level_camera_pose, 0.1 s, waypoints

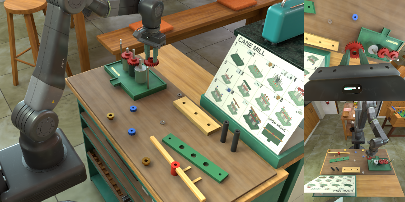R 3 789 1263, 0 100 0, -82 0 58, 27. Base. Camera 1019, 0 63 78, 100 -1 0
R501697566500600500418500558027 B500500500

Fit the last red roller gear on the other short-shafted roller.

R490700587500600500415500553000 B500499501
